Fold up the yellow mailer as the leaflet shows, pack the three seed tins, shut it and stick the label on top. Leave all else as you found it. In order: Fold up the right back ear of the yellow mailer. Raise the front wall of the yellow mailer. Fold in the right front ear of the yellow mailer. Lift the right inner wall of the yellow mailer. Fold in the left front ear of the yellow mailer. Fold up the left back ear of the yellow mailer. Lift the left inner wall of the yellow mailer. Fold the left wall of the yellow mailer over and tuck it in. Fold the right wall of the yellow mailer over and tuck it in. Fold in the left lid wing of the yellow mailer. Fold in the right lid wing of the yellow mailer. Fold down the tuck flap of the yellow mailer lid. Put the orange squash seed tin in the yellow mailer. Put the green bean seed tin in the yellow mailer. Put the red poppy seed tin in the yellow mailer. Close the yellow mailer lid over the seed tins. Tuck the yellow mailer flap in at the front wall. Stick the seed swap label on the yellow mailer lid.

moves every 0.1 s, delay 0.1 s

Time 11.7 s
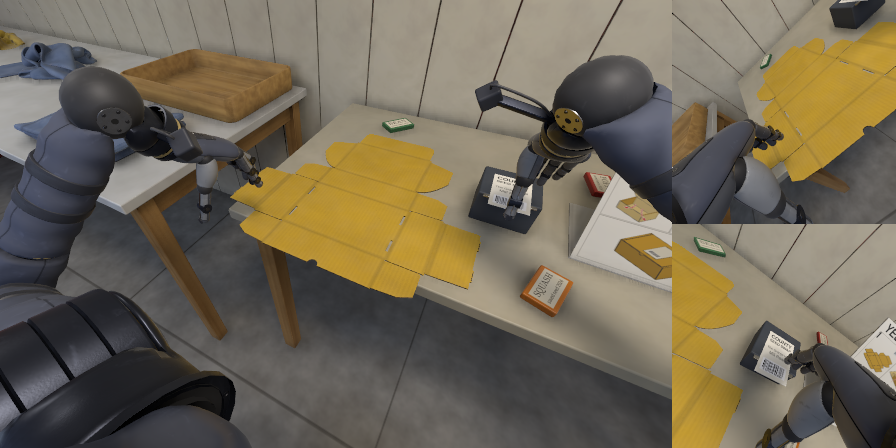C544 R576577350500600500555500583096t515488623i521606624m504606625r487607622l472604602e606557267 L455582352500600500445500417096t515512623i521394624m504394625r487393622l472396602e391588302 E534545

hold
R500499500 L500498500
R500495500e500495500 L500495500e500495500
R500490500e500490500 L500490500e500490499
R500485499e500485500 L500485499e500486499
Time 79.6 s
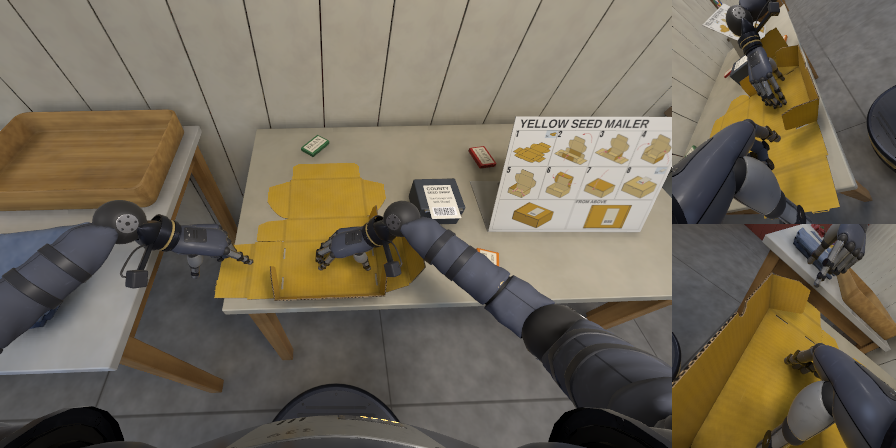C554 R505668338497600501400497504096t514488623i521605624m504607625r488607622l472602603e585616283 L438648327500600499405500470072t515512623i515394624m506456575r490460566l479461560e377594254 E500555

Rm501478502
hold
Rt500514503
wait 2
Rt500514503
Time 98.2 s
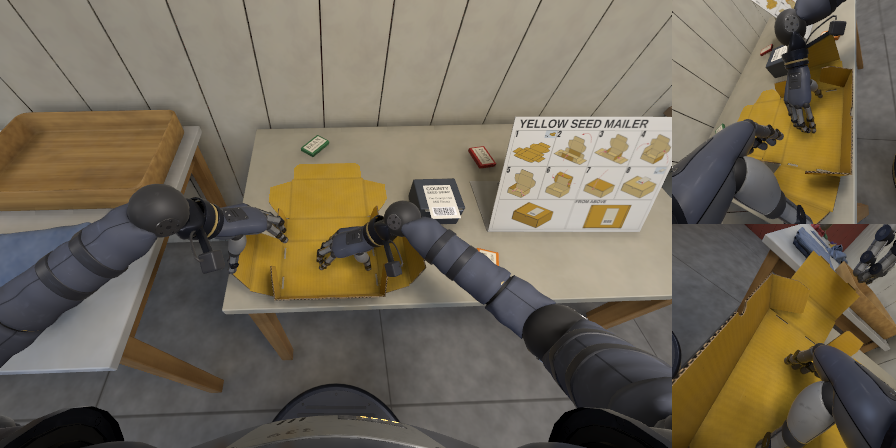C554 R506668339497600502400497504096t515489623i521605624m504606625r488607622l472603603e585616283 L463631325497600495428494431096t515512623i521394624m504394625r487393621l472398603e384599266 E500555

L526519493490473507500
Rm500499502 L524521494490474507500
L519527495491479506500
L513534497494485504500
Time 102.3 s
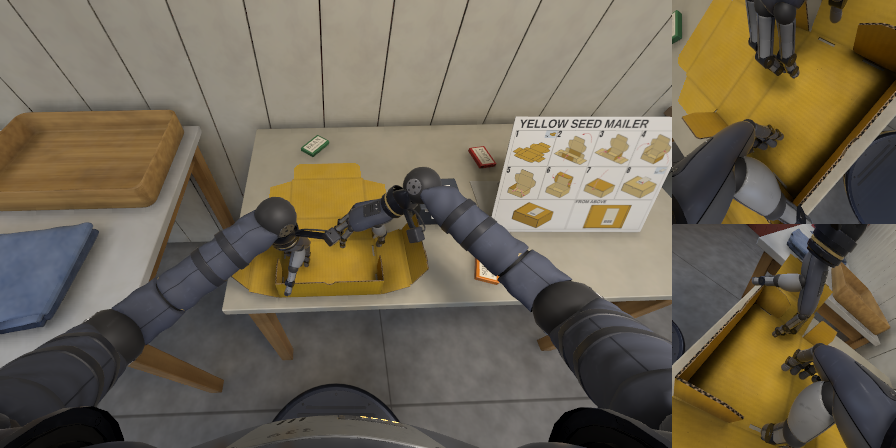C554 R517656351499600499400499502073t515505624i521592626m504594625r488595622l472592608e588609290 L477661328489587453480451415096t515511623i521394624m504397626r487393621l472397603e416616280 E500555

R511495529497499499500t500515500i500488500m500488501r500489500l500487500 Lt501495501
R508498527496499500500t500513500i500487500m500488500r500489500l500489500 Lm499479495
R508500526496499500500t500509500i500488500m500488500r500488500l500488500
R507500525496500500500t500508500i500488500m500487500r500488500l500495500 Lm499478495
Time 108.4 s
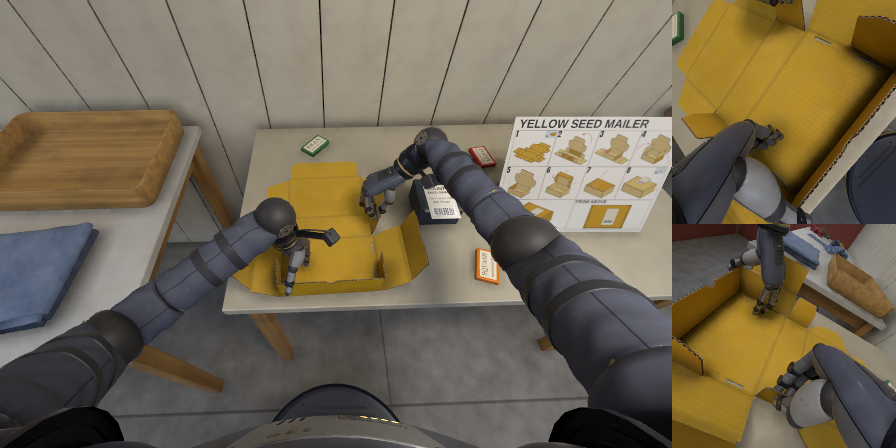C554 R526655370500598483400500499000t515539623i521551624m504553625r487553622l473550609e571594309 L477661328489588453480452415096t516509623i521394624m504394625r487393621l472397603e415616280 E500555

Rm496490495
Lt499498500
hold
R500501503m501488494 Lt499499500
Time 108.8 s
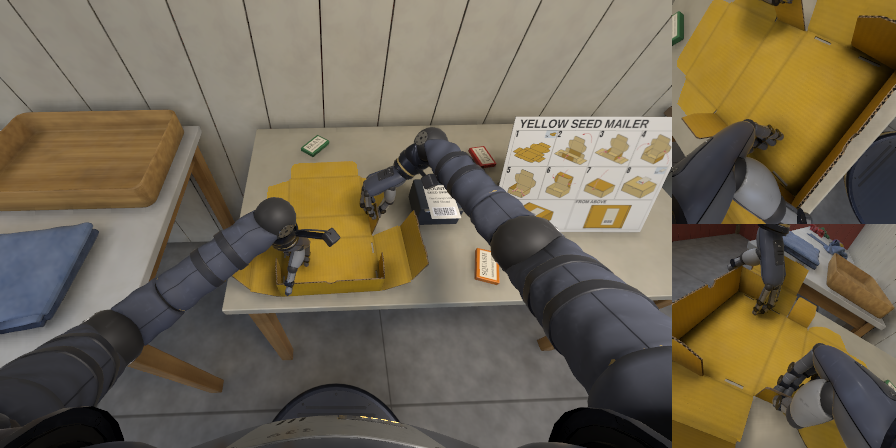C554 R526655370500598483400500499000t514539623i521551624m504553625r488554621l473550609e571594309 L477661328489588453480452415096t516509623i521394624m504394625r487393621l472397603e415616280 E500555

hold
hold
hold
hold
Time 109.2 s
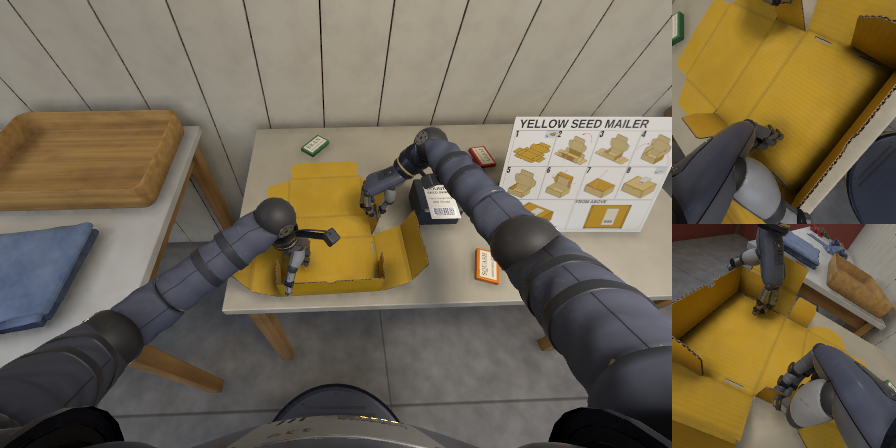C554 R526655370500598483400500499000t515539623i521551624m507552625r488553621l473550609e571594309 L477661328489588453480452415096t516509623i521394624m504394625r487393621l472397603e415616280 E500555

hold
R499498495505499500500
R499495488512497500500
R500496483515498501500
R499499481516500501500e537518469 Lm499477494
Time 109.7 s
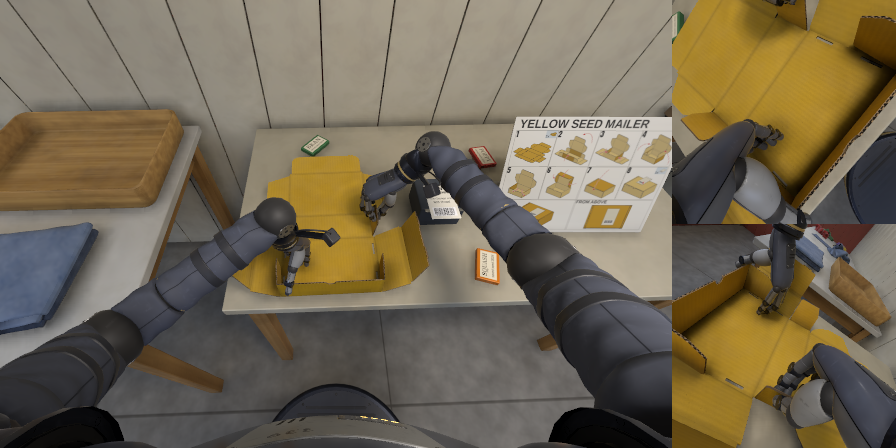C555 R526654367500600495400500496000t515540623i521551625m507552625r488552621l473550609e578599304 L477661328489588453480452415096t515509623i521394624m505394625r487393621l472397603e415616280 E500555

R499500479517500501500
R499502477518500502500 Lm498478494
R499507475520500502500 Lm497477494
R500513475521500502500
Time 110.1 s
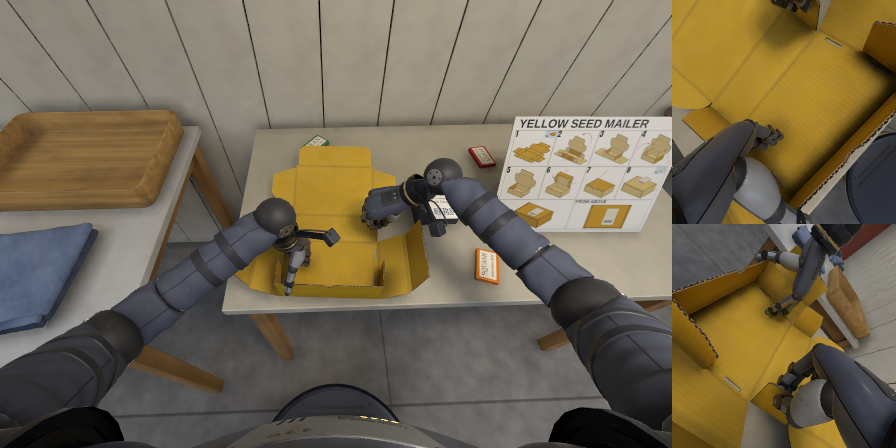C555 R526654359498597523400499496000t515540623i521552625m507551625r488551620l473550609e593606290 L477661328489588453479452415096t515509623i521394624m505394625r487393621l472397603e415616280 E500555

R501520475521500501500 Lt501499500m496478494
R501527477519499501500t507536480i499479489m498489493r500496498
R501533480518499501500t506537478m498490494r500498499 Lm496479495
R503537486516500500500 Lm496480495
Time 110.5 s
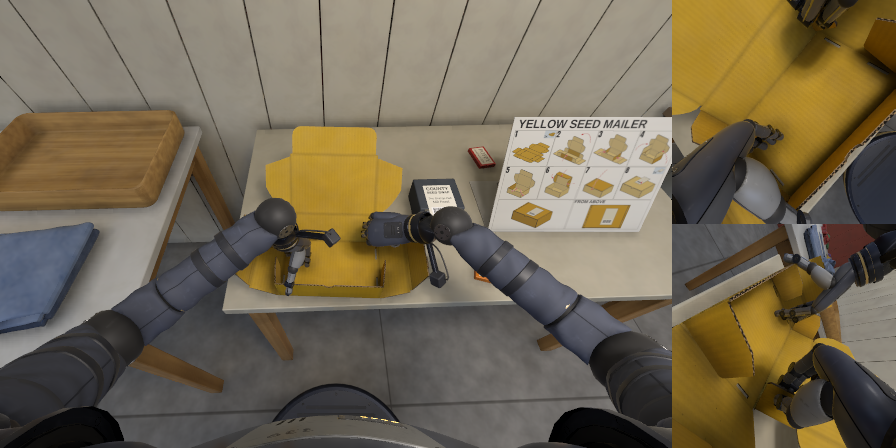C554 R525656351494584554400497495000t514541622i520552625m503552624r488551620l473550609e603612273 L477661329489588453479452415096t515509623i521394624m505392624r487393621l472397603e416617281 E500555

R505533493510501499500m503490495l501498499 Lm496481496
R506527501503501499500 Lm496483496
R505519507500501499500
Lm496485496
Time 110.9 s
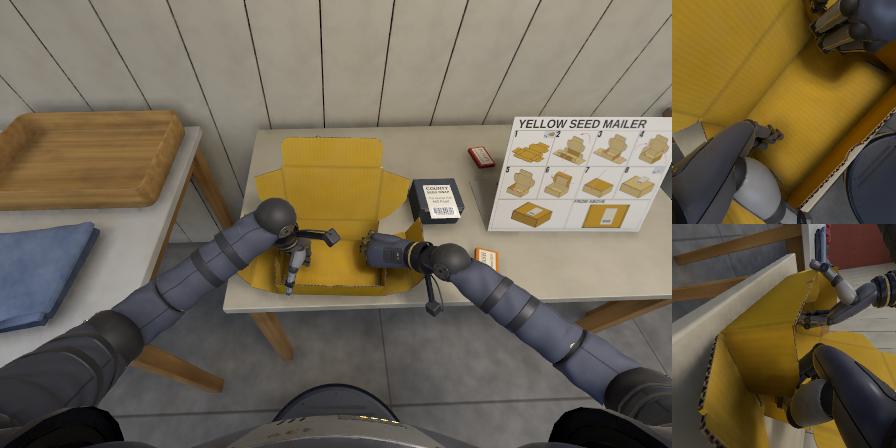C554 R525662347494573568400497494000t514544621i519555626m505553625r488553621l472552610e605615262 L478660329489588454479453415096t516509623i521394624m504390625r487393621l472397603e416617281 E500555

hold
Lm496486497
hold
Lm495488497
hold
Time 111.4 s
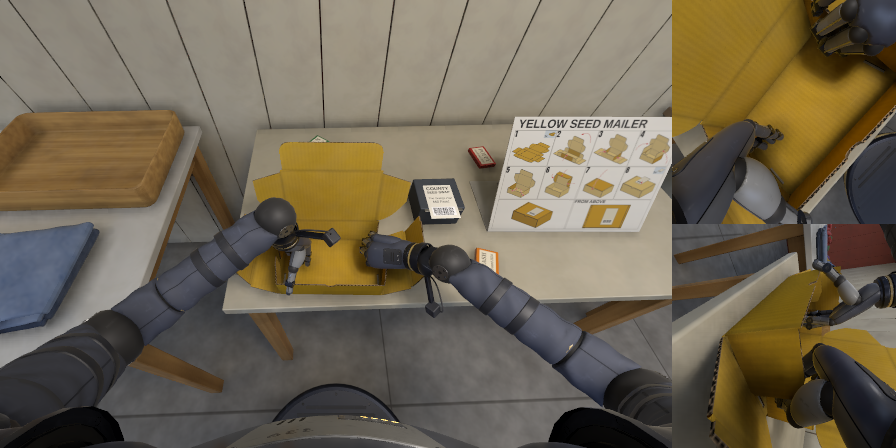C554 R525662347494573568400497494000t515544621i520555626m505553625r488553621l472552610e605615261 L478660329489588454479453414096t516509623i521394624m504390625r487393621l472397603e415616281 E500555

Lm495489498
hold
Lm496490498
Lm496491499
hold
Lt499499501m496492499
Lm496492499
Lm496493499
hold
Lm496494499
hold
Lm496495500
Lt499497500m496496500
hold
Lm496497500
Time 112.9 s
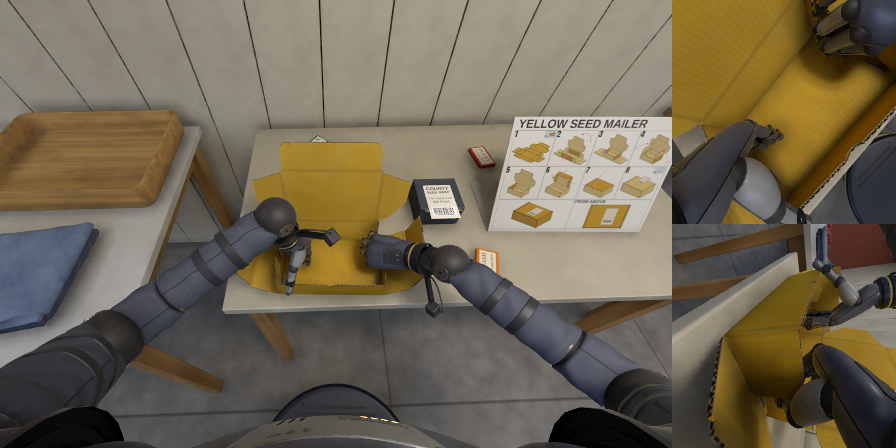C554 R525662347494573568400497494000t515544621i520555626m505553625r488553621l472552610e605615261 L478660329489588454479453415096t516510623i521394624m504391625r487393621l472397603e416616281 E500555

hold
Lm496497501
Lm496498501
hold
Lm496498501
Lm496499501
hold
hold
Lm496500501
hold
hold
Lm496501502
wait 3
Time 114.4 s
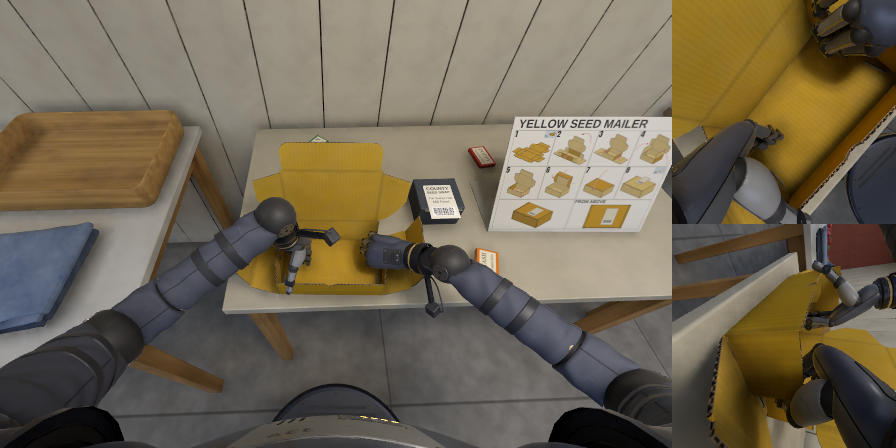C554 R525662347494573568400497494000t515544621i520555626m505553625r488553621l472552610e605615261 L478660329489588454478453414096t515509623i521394624m504392625r487393621l472397603e416616281 E500555

Lm496501501
hold
Lm496502501
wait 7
Lm498500501
hold
hold
Lm499499501
hold
hold
Lm499498501
hold
R504511505497501500500
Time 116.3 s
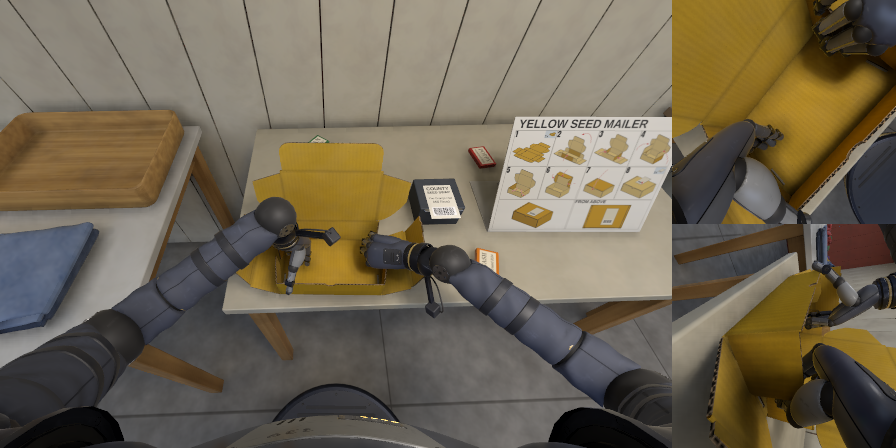C554 R525662347494573568400497494000t515544621i520555626m505553625r488553621l473552610e605615261 L478661329489588454479452415096t516509623i521394624m503395625r487393621l472397603e416616281 E500555

R505508503494503500500 L498509499497501501500
R506506501491505499500 L499507500497502501500m499497501
R505503499490506499500 L500505500498503501500
R505503497490506500500 L500505501498503500500m500495500
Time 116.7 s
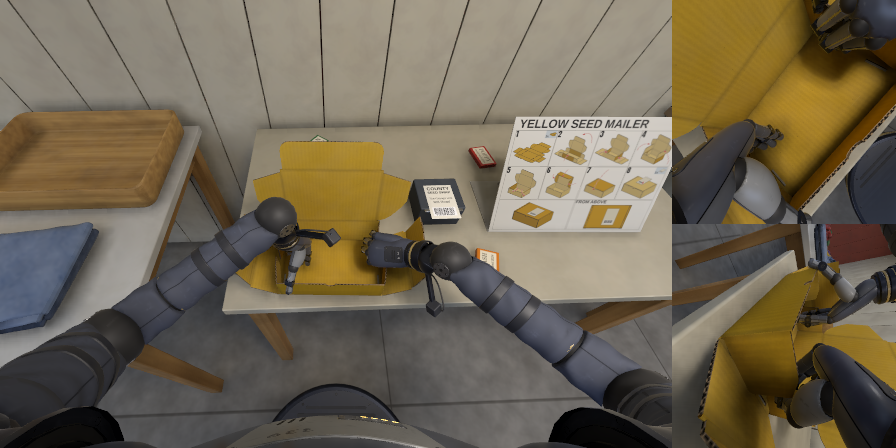C554 R526662346496577564400497497000t515543621i520555626m505554625r488553621l473552610e605615261 L478661329488588454478453415096t516510622i521394624m503396626r487393621l472397603e416616280 E500555

R505506496 L500506501497502500500
R505510497497502500500 L500507500m501494499
R504513497 L500509500496500501500t498498501m501493499
R504514498498501500500 L500510500m501493499
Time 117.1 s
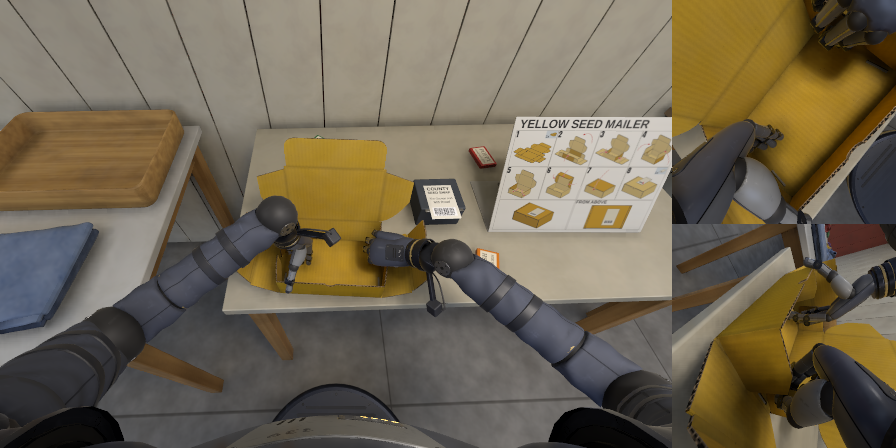C554 R527662345499580560400497502000t514543622i520554626m505554625r488553621l473553610e605616260 L478661330487588454476452416096t516510622i521394624m503397626r487393621l472397603e416616281 E500555

L500510499496500501500m501491499
hold
L499509498t499495501m501489499
Lm502488499
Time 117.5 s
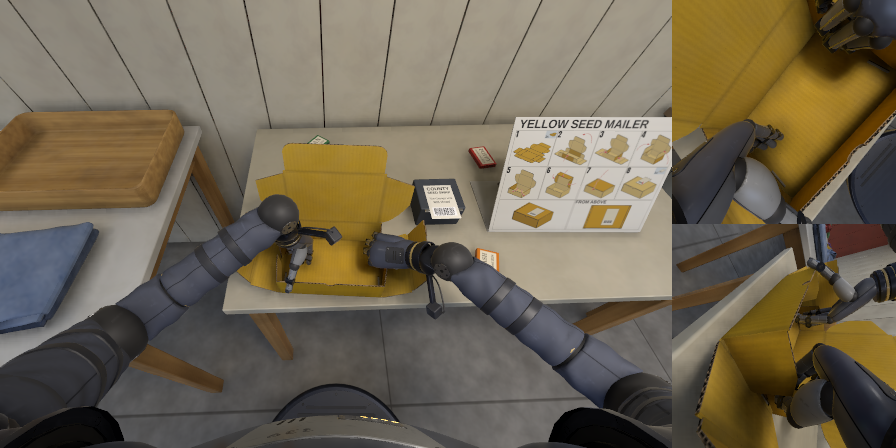C554 R528662345499579561400497502000t514543622i520554626m505554625r488553621l473553610e605616260 L478661330487588454476452416096t515513622i521394624m503398625r487393621l472397603e417616282 E500555

hold
Lm502488498
Lm502487498
R503510501
Lm502486498
hold
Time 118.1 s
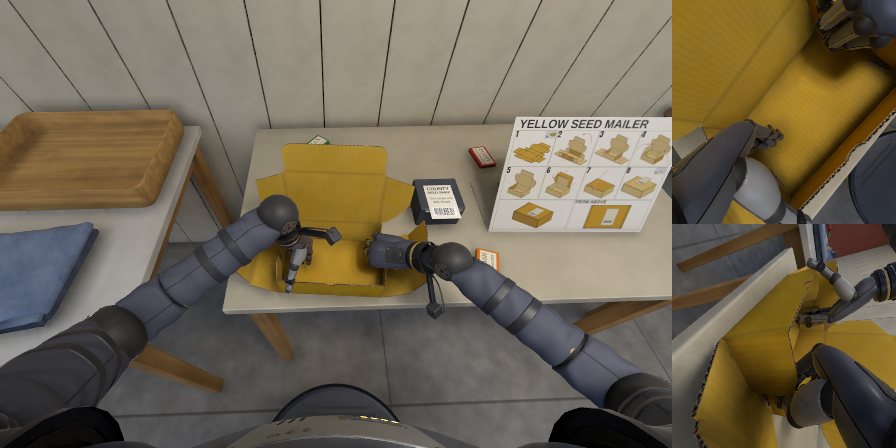C554 R527663345499579561400497502000t514543622i520554626m505554625r488553621l473552610e605616260 L478661330487587453476451416096t515510623i521394624m504396625r487393621l472397603e417616282 E500555

Lm502485498
hold
Lm502484498
hold
Lm503483498
hold
Rt508535479i500477489l500496499 Lm503482497
hold
Lm502481496
hold
Lm502480496
R503509501 Lm502480495
Lt500497501m502479495
hold
Lm502478495
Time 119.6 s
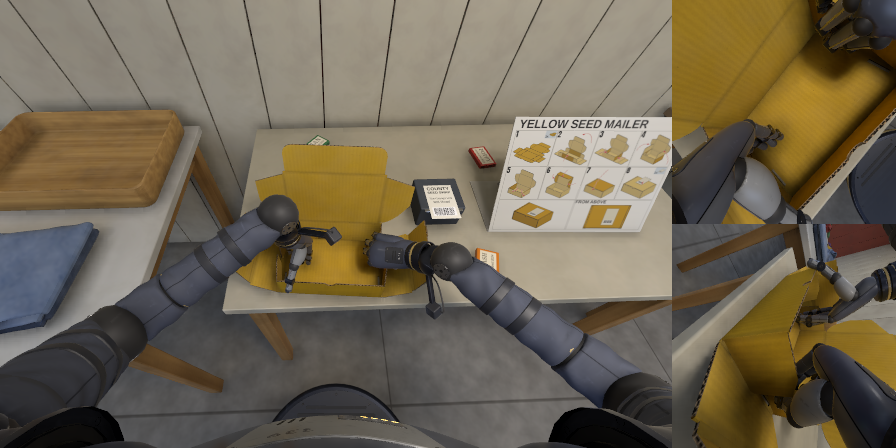C554 R527663345499580561400498502000t515543622i520554626m505554625r488553621l472552610e605616260 L478661330487588454477452416096t515510623i521394624m504396626r487393621l472397603e417616282 E500555

hold
Lm502477494
Lt499497500
hold
Lm502476494
L500510500
Lm502476493
Lm502475493
hold
hold
Lm502474493
hold
Lm502474492
hold
hold
Lm502473492
Lt500499501
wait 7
Lm501473491
hold
L500509500
L500501498501502499500
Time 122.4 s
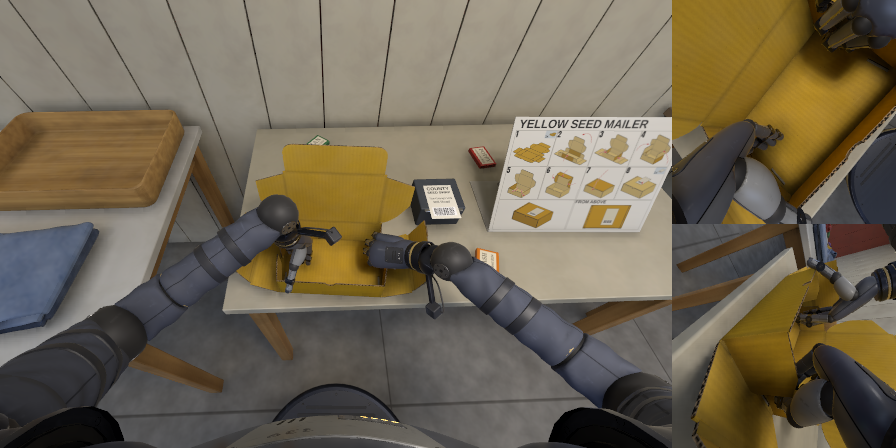C554 R527663345499580561400497502000t515543622i519554626m505554625r488553621l472552610e605616260 L478661330487587453477451416096t516510623i521394624m504394625r487393621l472397603e417616282 E500555

R503508501 L500488494506504497500
L500470493506504497500t499500500m501487495
R503506500 L500454493504502498500t500503500m499514506
R503506499 L498452495505504498500t500504500m499522508
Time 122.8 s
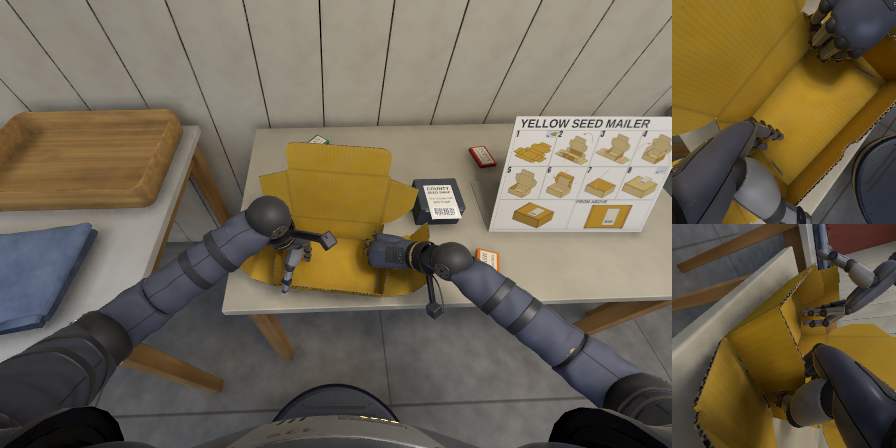C555 R527663344499580560400497502000t515543622i519555626m505553625r488552620l473551610e605616258 L478654327488591461472459413096t515508623i521394624m505369617r487393621l472397603e413615278 E500555

L494457499507509496500m499520507
L489466503511517492500m500511503
L484475507515523490500
L481479508516526489500m500502500
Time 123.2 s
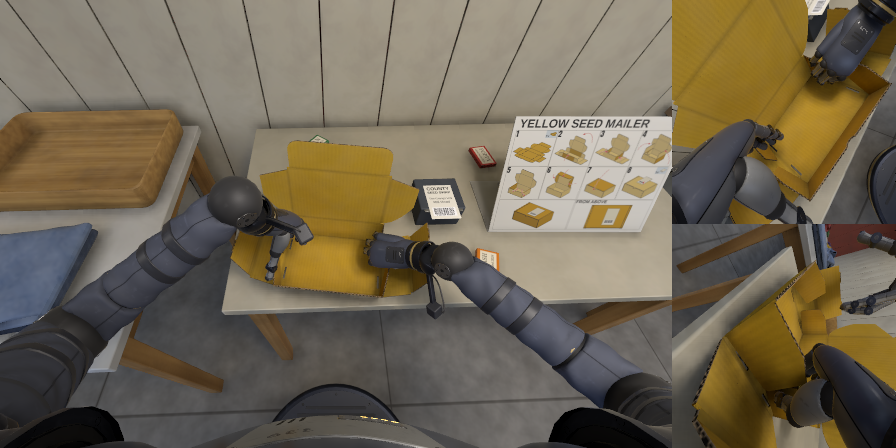C555 R527663344499580560400497502000t515543622i519555626m505553625r488552620l472551610e604616259 L475635327490596474456473414096t515512623i521394624m504392625r487393621l472397603e405610279 E500555

L481480508516526488500
Rt507535478r500498499l501498499 L487487506512517492500
L495495503
L501500501
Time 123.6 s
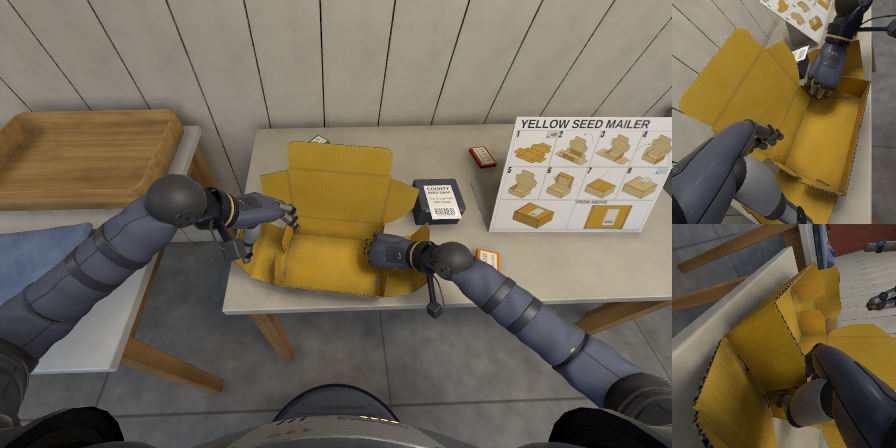C555 R528663344499580560400497502000t515543622i519555626m505553625r488552620l473551609e605616259 L468627331500600500427500432096t515512623i521394624m504394625r487393621l472397603e390603270 E500555

hold
hold
hold
L500501500
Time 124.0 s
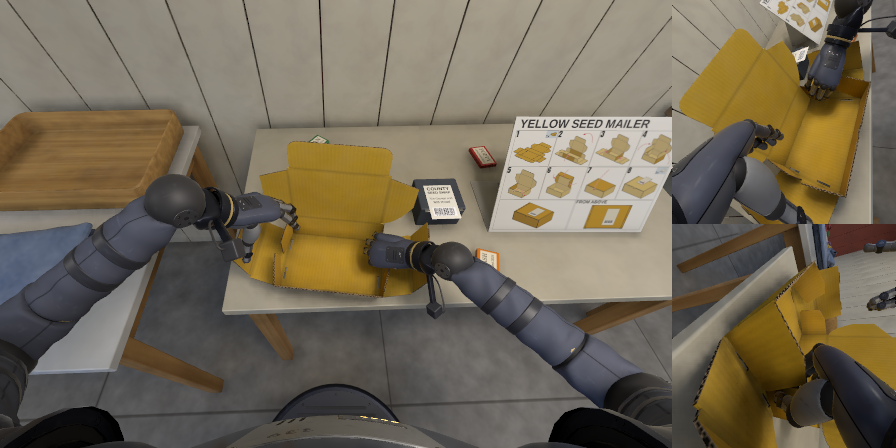C555 R528663344499580560400497502000t515543622i519555626m505553625r488552620l473551609e605616259 L468627331500600500427500432096t515512623i521394624m504394625r487393621l472397603e389603270 E500555

L500500499
L501500498
hold
hold
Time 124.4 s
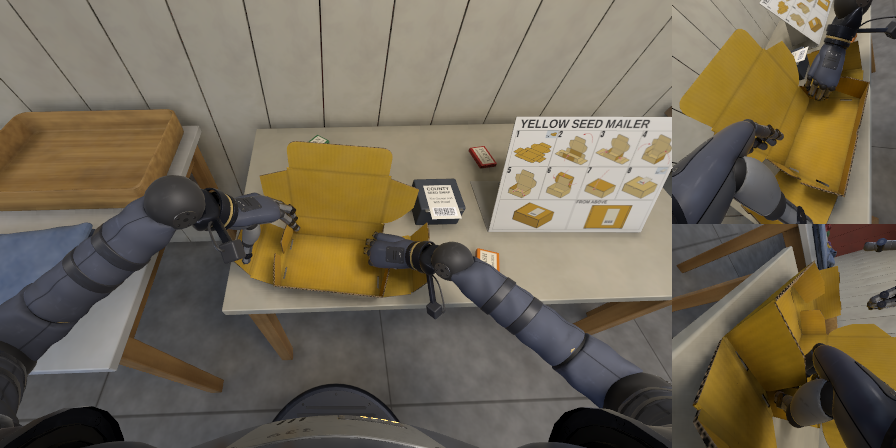C555 R528663344499580560400497502000t515543622i519555626m505553625r488552620l473551609e605616259 L468627330500600500427500432096t515512623i521394624m504394625r487393621l472397603e389603270 E500555

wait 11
Rt506535478i500476488l499498499
hold
hold
hold
hold
hold
hold
hold
hold
hold
hold
L500500501
hold
Rt506535477l501498500
hold
hold
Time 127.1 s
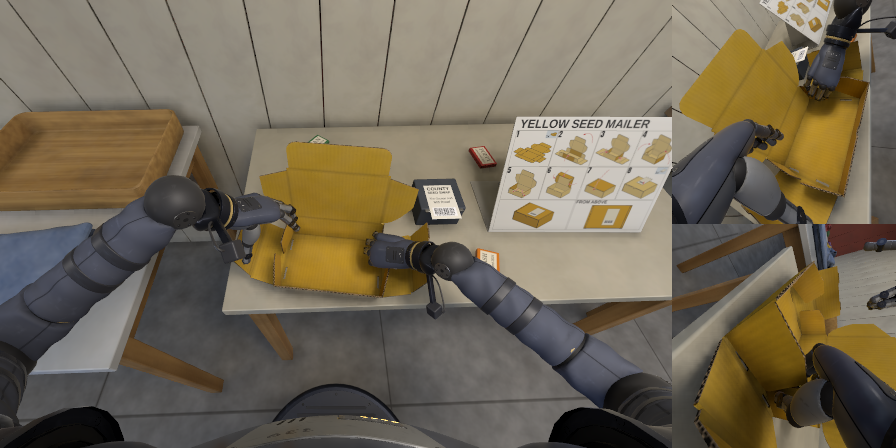C555 R528663344499580560400497502000t515543622i520555626m505553625r488553620l472551609e605616259 L468627330500600500427500432096t515512623i521394624m504394625r487393621l472397603e389603270 E500555

hold
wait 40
Rt505535477m499489495r501498500l499497499
hold
hold
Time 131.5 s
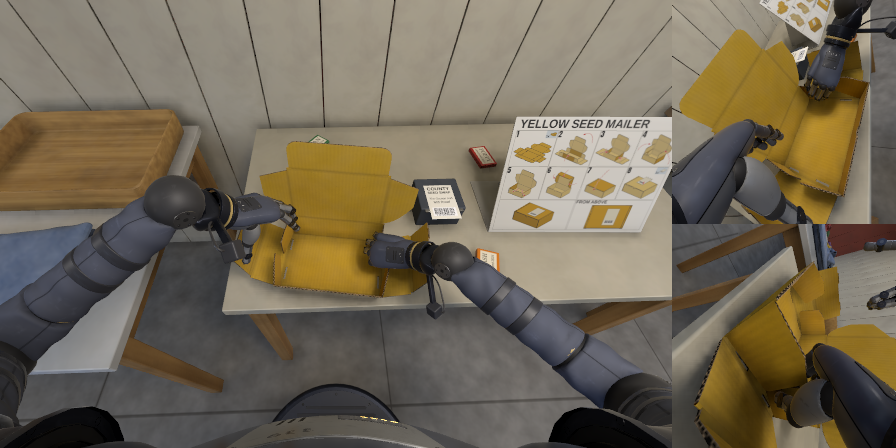C555 R528663344499580560400497502000t515543622i520555626m505554625r488553621l472551610e605616259 L468627330500600500427500432096t515512623i521394624m504394625r487393621l472397603e389603270 E500555

Rr500497499l501499499
hold
hold
Rl501497499
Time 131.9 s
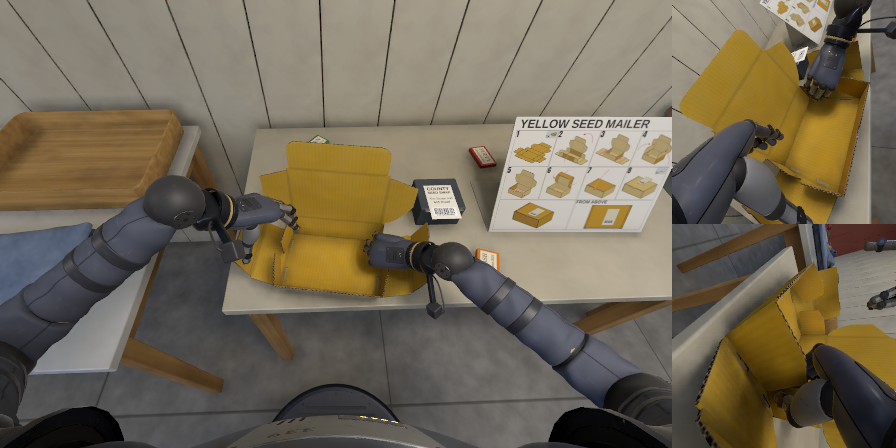C555 R528663344499580560400497502000t514544621i520555626m502554625r488553621l472551610e605616259 L468627330500600500427500432096t515512623i521394624m504394625r487393621l472397603e389603270 E500555

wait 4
L508512497494491504500
L516523493488480508500
L519526492486476510500
L518526492486477510500
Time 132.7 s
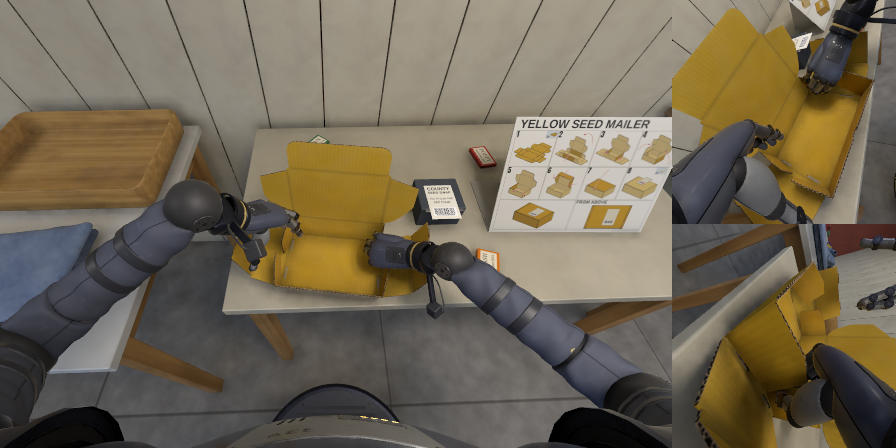C555 R528663344499580560400497502000t514544621i520555626m502553625r488553621l472551609e605616259 L471632328495599490438489422096t515512623i521394624m504394625r487393621l472397603e396607273 E500555

Rt505535478i500475487m503488494r501496499 L514531494489483508500
L509536496493489505500
L504541497497494502500
Rm499489495l500497499 L501542499
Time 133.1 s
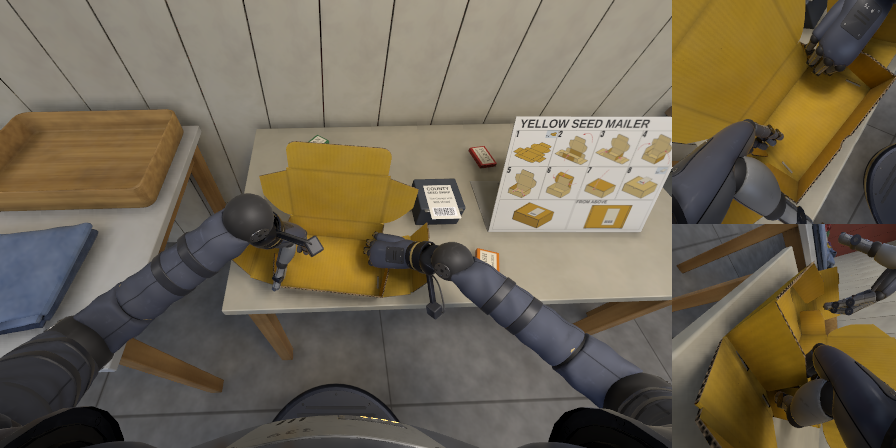C555 R528663344499580560400497502000t514544621i520555626m505554625r488553621l472551610e604616259 L476643325489595472462470413096t515512623i521394624m504394625r487393621l472397603e407614276 E500555

L500535500
L500525502500501501500
L501512509496501502500
Rm501488494r500496498l501498499 L503501516492500503500
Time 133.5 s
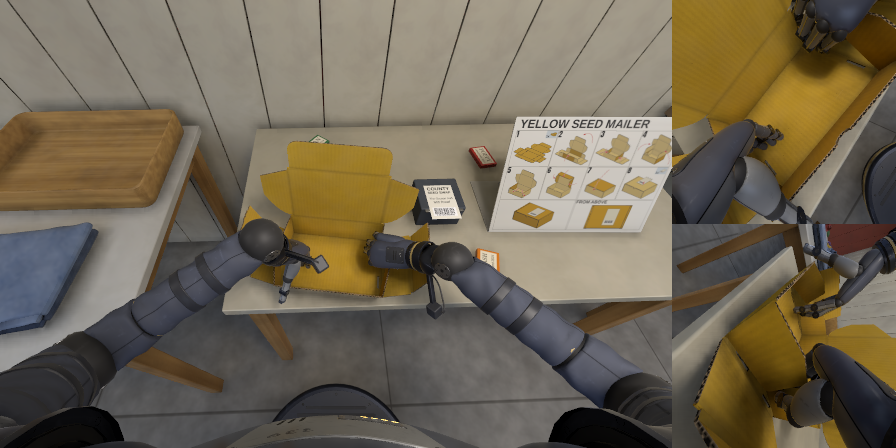C555 R528663344499580560400497502000t514544621i519555626m504554625r488552621l472551609e605616259 L477661325488595470465468412096t515512623i521394624m504394625r487393621l472397603e409617271 E500555

L503498520490500504500
L502500518491500504500
L501502511493500503500
L500504503495500502500
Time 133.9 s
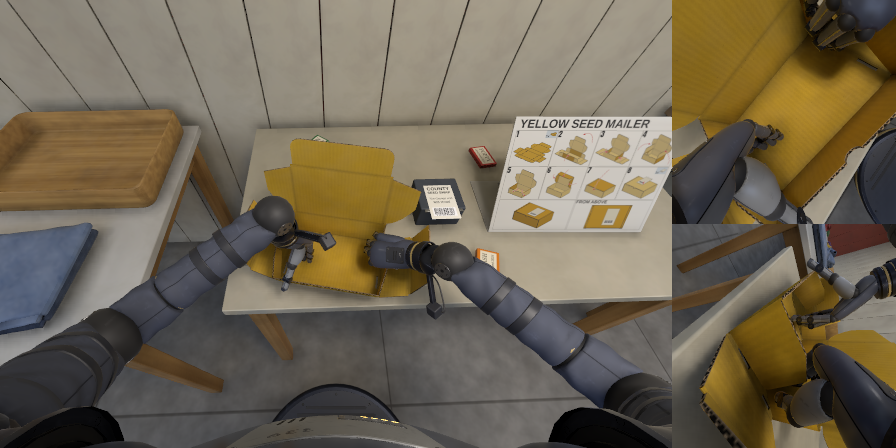C555 R528663344499580560400497502000t515544621i519556626m504553625r488551621l472550609e605616259 L477661331484590459466456417096t515513623i521394624m504394625r487393621l472397603e416616281 E500555

L499507499497500502500
L499509498497500501500m499497500
Lt500498500m499495500
Lt500497501
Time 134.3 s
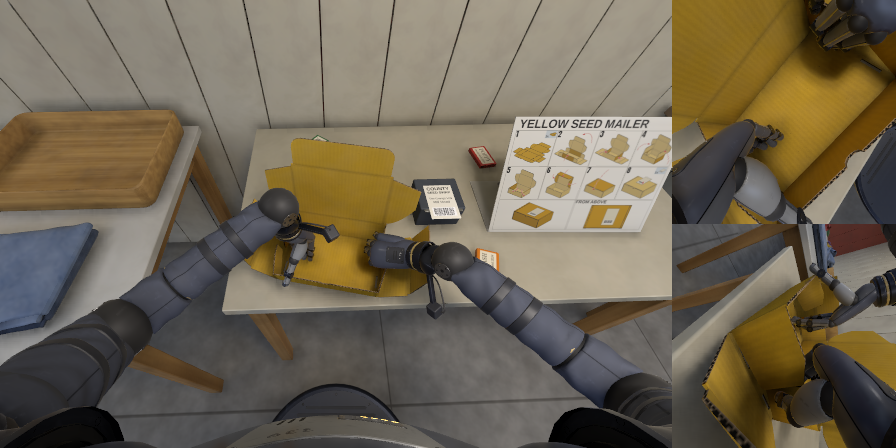C555 R528663344499580560400497502000t515544621i519556626m504553625r488552621l472550609e604616259 L478661333482587455467451419096t515514622i521395624m504397625r487393621l472397603e418615283 E500555

Lm499493500
hold
Lt500497501m499492500
Lm500491500
Lm500490500
Lt501496501
Lm499489500
Lm499488500
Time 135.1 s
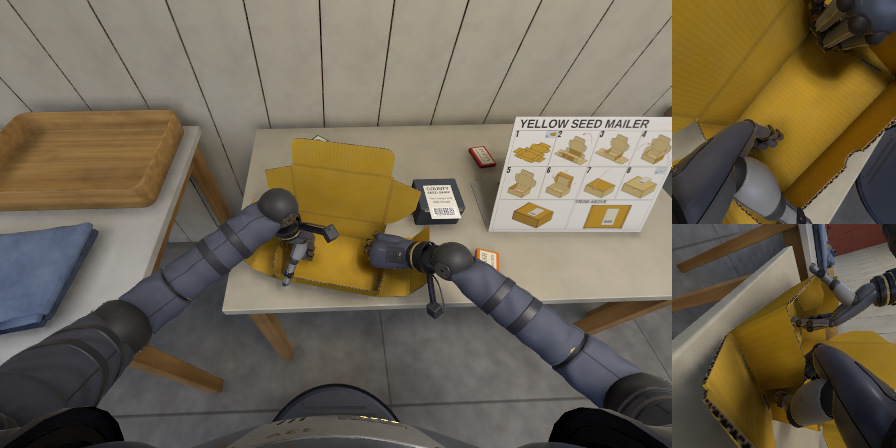C555 R528663344499580560400497502000t515544621i519556626m504553625r488552621l472550609e604616259 L478661333482588455467452419096t515513623i521394624m504397625r487393621l472397603e418615283 E500555

Lt501497501m499487499
Lt501497501
Rt504534478m501488493l500499500 Lt501496501m499486498
R500505501499503500500 Lm499485498
R500505502500506500500
